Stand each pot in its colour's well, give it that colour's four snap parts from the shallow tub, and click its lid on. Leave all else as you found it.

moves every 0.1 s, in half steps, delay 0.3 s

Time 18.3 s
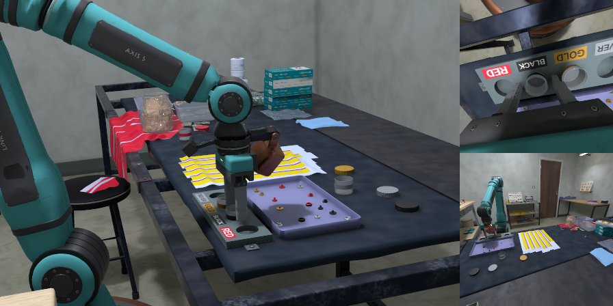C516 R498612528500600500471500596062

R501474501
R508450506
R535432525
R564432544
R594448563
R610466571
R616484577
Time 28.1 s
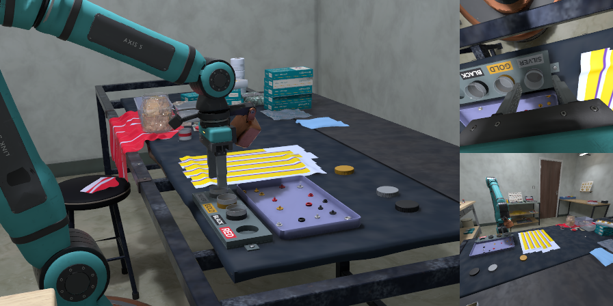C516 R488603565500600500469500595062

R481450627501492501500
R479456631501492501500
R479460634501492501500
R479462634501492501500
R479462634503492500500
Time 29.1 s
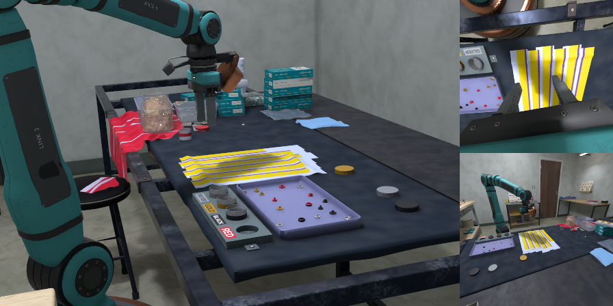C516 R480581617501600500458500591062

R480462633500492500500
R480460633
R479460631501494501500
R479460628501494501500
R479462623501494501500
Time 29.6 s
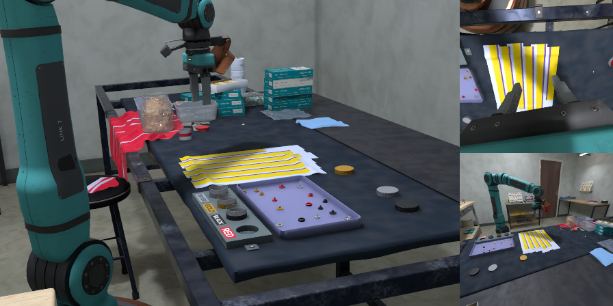C516 R476574644501600499453501588062

R484466604
R487474579503496500500
R492484547
hold
hold
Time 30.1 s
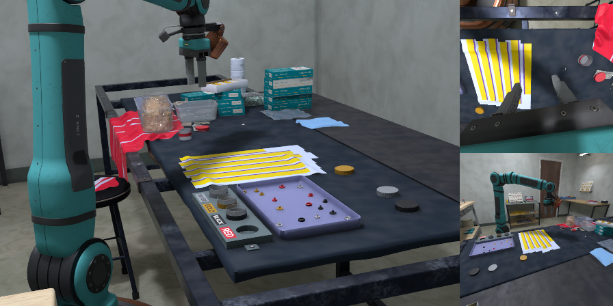C516 R472567669500600499450501587062

R499496499
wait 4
R500496494
hold
hold
hold
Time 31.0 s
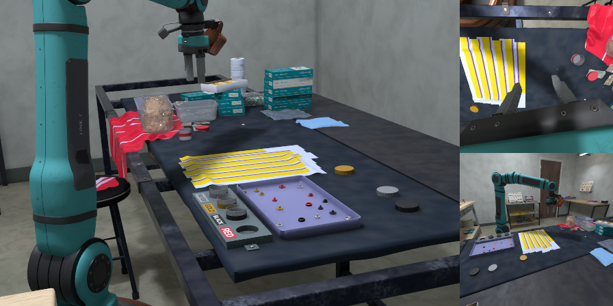C516 R471566671500600500449500586062

hold
R493512515500502500500
R487528535500504500500
R476552565500508500500
R470568584500512500500
R463580597500516500500
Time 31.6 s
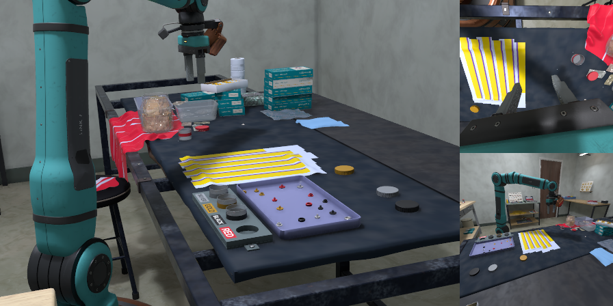C516 R471568673500600500450500587062

R463584603500518500500
R461584604500518500500
R461584604500518500500
R463588600501518501500
R466588594503516500500
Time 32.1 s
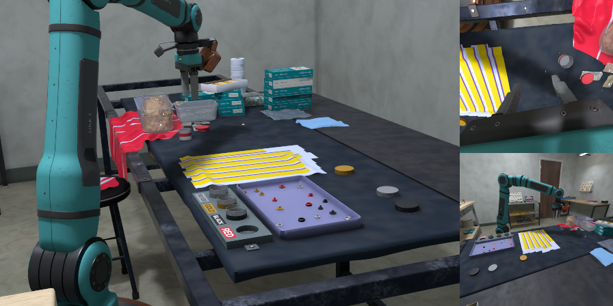C516 R464584693500600499459501591062

R473578573503514500500
R482564548501510499500
R490538524
hold
R497504500
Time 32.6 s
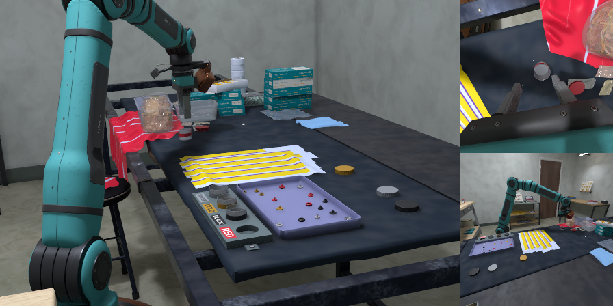C516 R457601711500600500470500595062

hold
hold
hold
R500508497
R500520497
R500536497
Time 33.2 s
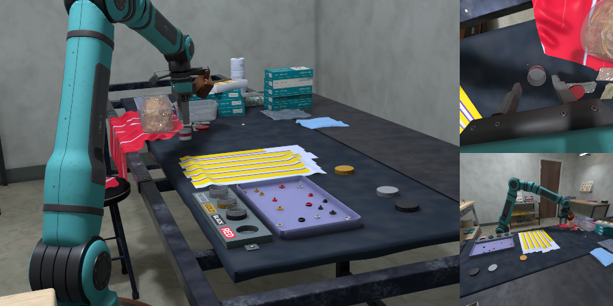C516 R457604712500600500471500596062

R500542497
R499538499
R499528499
R499516499
hold
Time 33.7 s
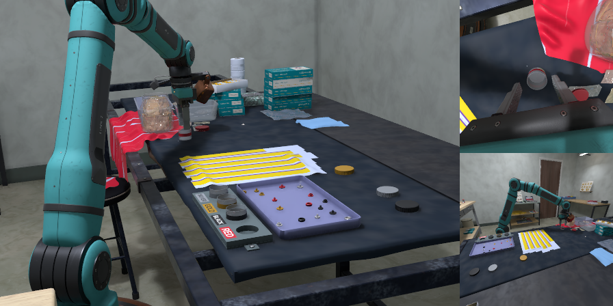C516 R457610712500600500471500596062

hold
hold
hold
R500498497500500500475
hold
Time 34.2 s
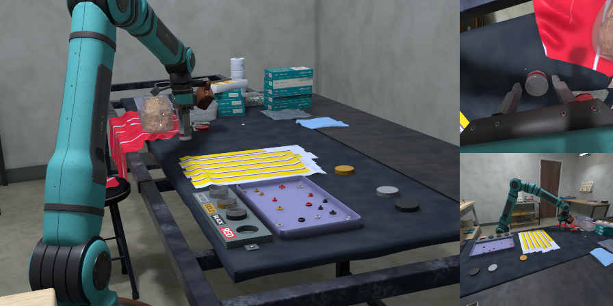C516 R457613712500600500471500596062

hold
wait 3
R497474497
R499448493
R503418472
R511406445
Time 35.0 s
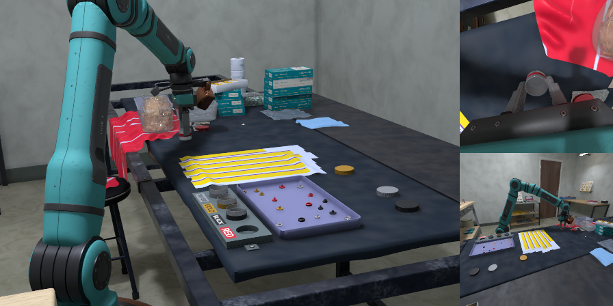C516 R457613712500600500471500596041

R520416411
R523438386
R527466369
R528482362
R530492361
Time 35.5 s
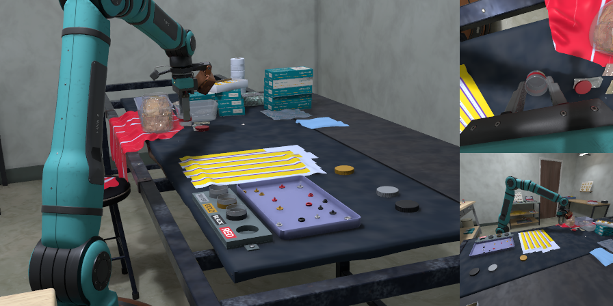C516 R460598700500600500471500596041

R531496359
R530498358
R530498358
R528498359
R530496361
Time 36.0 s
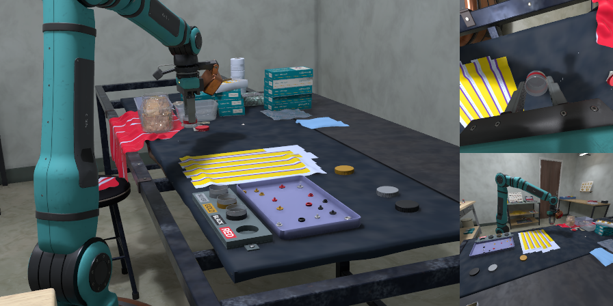C516 R466596672500600500471500596041

R531496359
R531496359
R530498358
R528498359
R528498359
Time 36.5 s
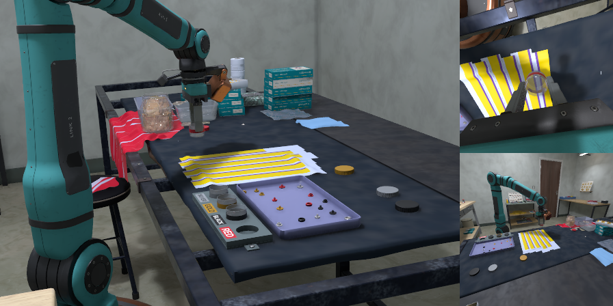C516 R473596643500600500471500596041

R530496361
R531498359
R531498359
R531498359
R531496359
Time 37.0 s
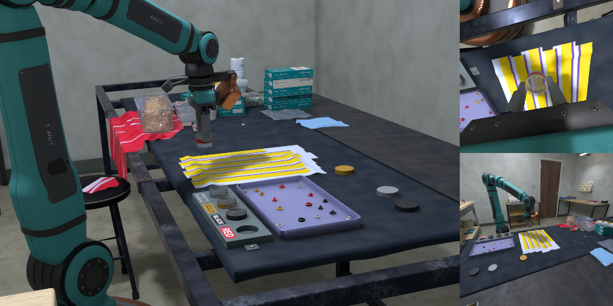C516 R480596614500600500471500596041

R531496359
R530496361
R530498361
R531498359
R531498359
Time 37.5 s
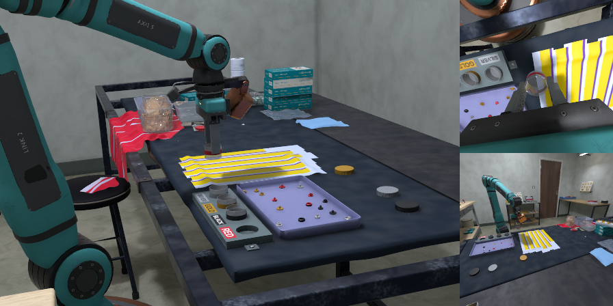C516 R486596585500600501471499596041

R531496359
R531496359
R531498359
R531498359497500500500
R531498359
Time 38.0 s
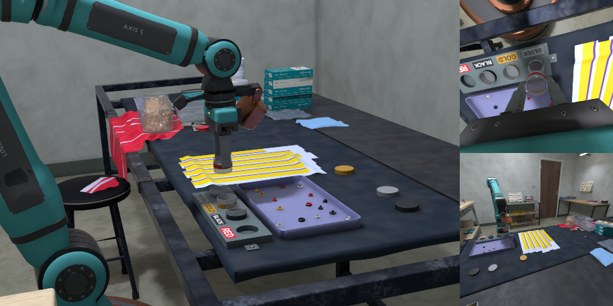C516 R493596556500600501471499596041

R531500359
R531508359
R529526366
R526546380
R519558415
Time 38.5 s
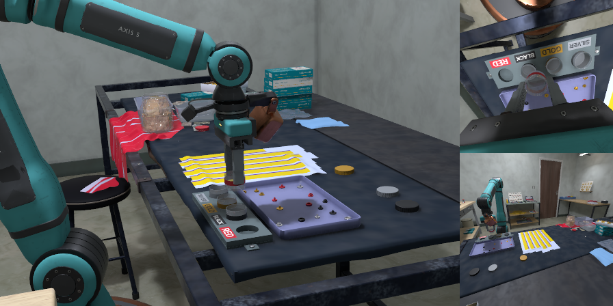C516 R500596527500600501471499596041

R509558452
R503542480
hold
hold
hold
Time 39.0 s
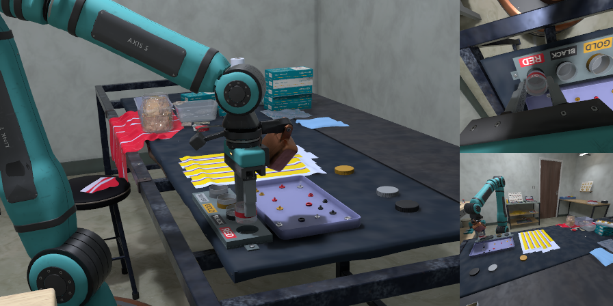C516 R504607511500600500471500596041

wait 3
R499498501
hold
hold
R499502501
R500504500
R500508500
R500510500
R497512500
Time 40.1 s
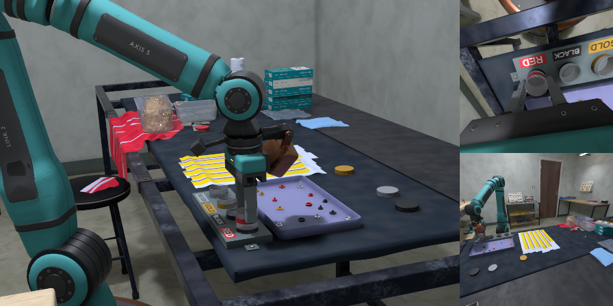C516 R504608511500600500471500596041

R497512500
R497512500
R500514500
R500514500
R499514499
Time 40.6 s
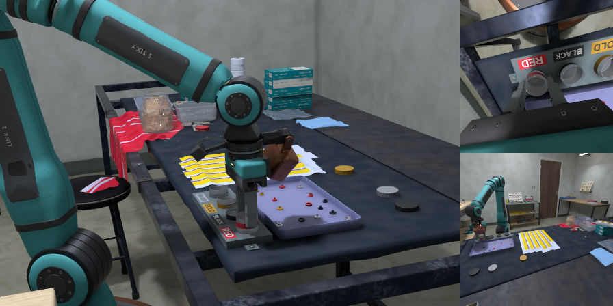C516 R504611511500600500471500596041

R497510500
R497498500
hold
hold
hold
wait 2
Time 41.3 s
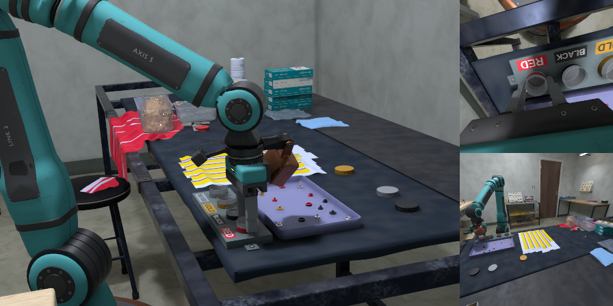C516 R504613511500600500471500596041

R500498500500500500521
hold
hold
R497498500
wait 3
R500474500
R506448503
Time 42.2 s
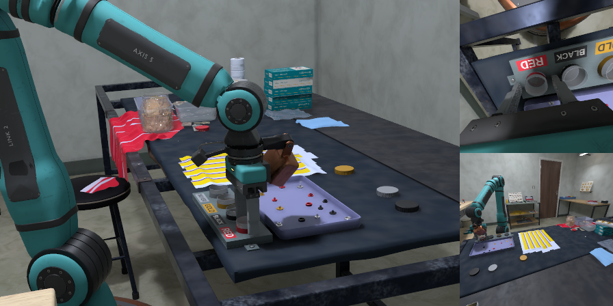C516 R504613511500600500471500596062

R529426519
R556426538
R580466551
R585512554
R564548541
R535558525
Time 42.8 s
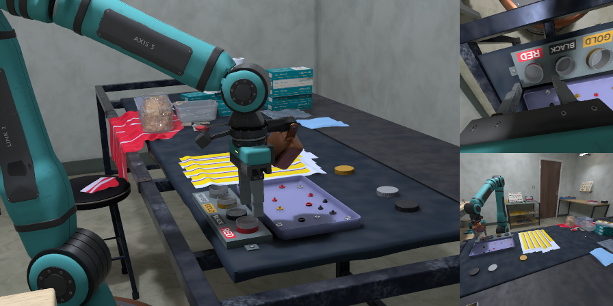C516 R509602515500600500471500596062

R510544510
hold
hold
hold
hold
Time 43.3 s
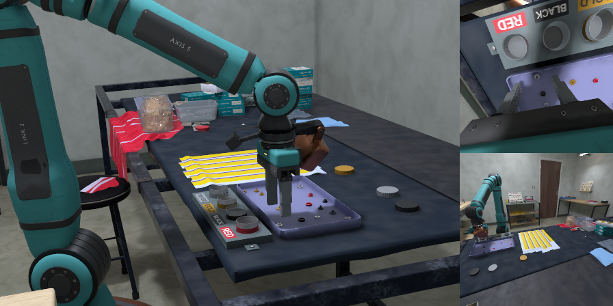C516 R520610521500600500471500596062

R499500499500500500464
R499504499
R500508500
R499512501
R499512501
R497512500
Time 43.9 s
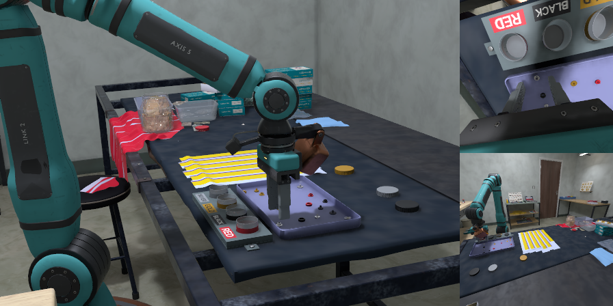C516 R520611521500600500471500596027

R499512499
R499514499
R500514500
R499512501
R499512501
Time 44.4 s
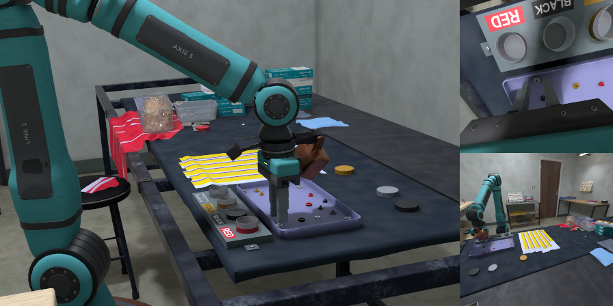C516 R520614521500600500471500596026

R497512500
R497512500
R497512500
R497498500
hold
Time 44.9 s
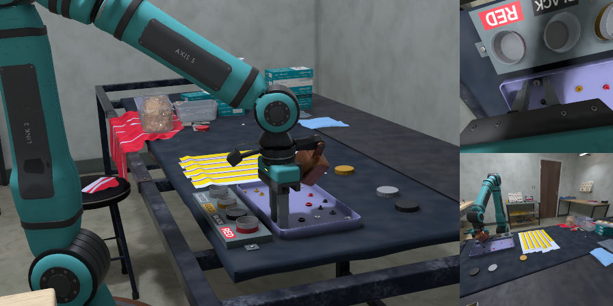C516 R520617522500600500471500596026

hold
hold
hold
hold
R500494500
R500492500
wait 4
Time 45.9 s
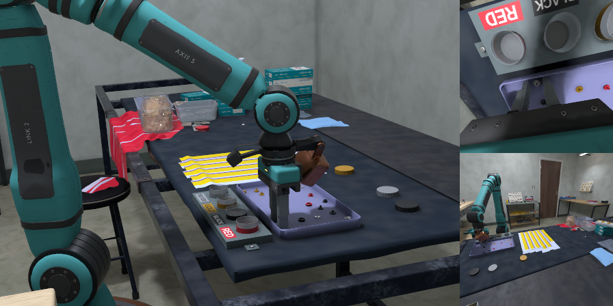C516 R520616521500600500471500596026

R497498500500500500474
hold
hold
hold
hold
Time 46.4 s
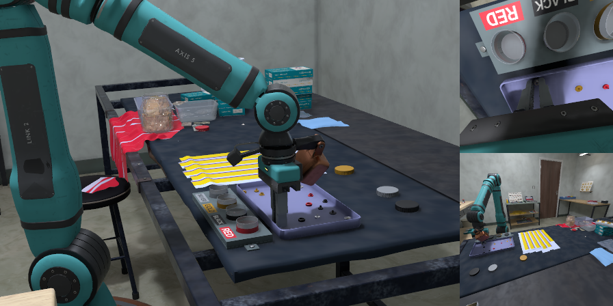C516 R520616521500600500471500596007

hold
R499476501
R496450504
R487422521
R475410543
R460422574
R447444598
R437470613
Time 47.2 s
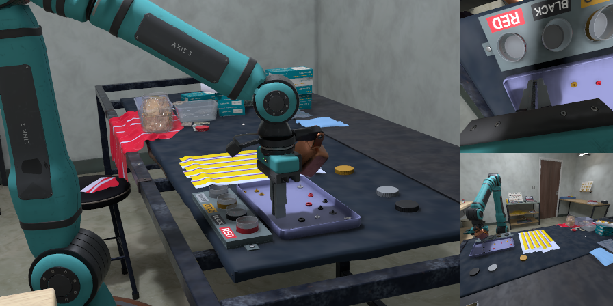C516 R519608523500600500471500596007

R430488617
R424496615
R417502610
R412516596
R414530580
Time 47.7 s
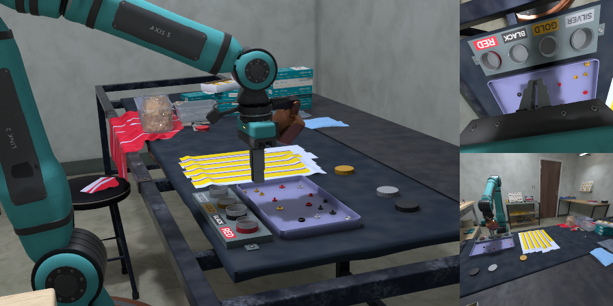C516 R507599544500600499471501596007

R435546554
R461552529
R483542511
hold
hold
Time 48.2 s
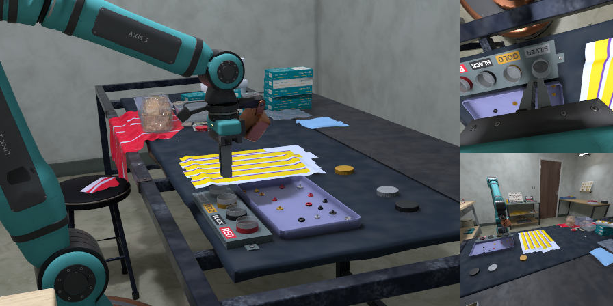C516 R491604561500600499471501596007

hold
hold
R500498500501500499519
hold
hold
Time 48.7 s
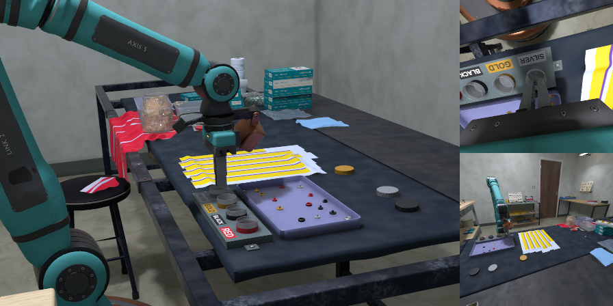C516 R490608562500600500471500596007

hold
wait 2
R504476501
R517456506
R553446518
R589454529
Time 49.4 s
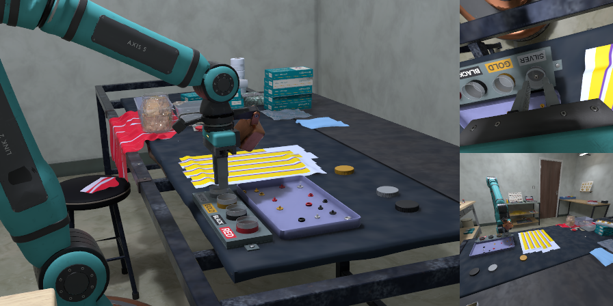C516 R490608562500600500471500596026

R618470539
R632484542
R634496544
R634504544
R628522541
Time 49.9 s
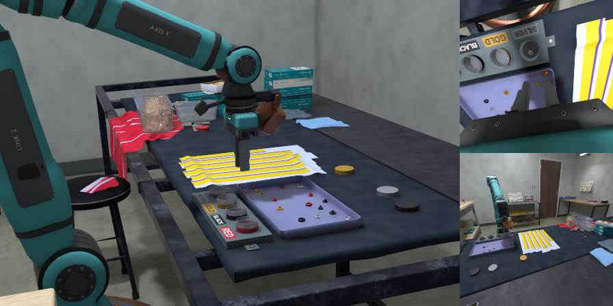C516 R508600568500600500471500596026

R617540538
R583554526
R548558515
R515540505
R503522500
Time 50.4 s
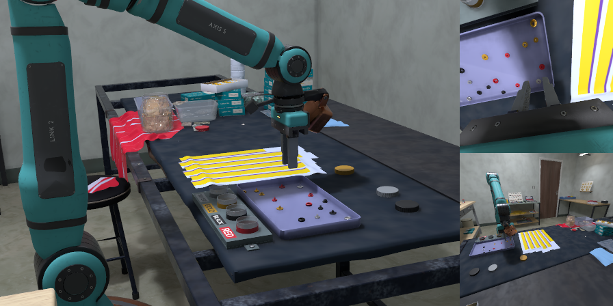C516 R534605576500600500471500596026

hold
hold
hold
hold
R500510500
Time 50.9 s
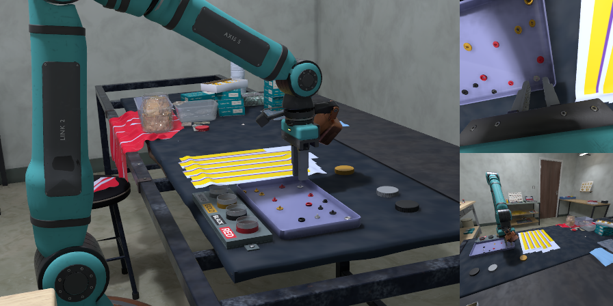C516 R536611577500600500471500596026

R500524500
R500532500
R499530499
R499520499
hold
hold
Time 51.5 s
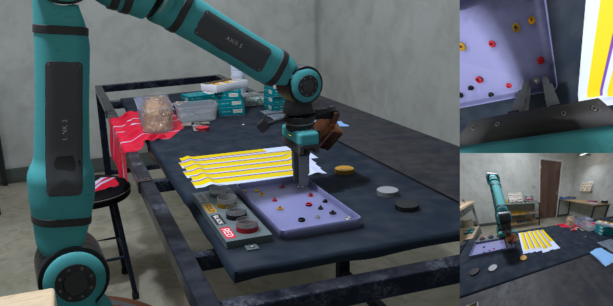C516 R536615577500600500471500596026

hold
hold
R499498499500500500474
hold
hold
hold
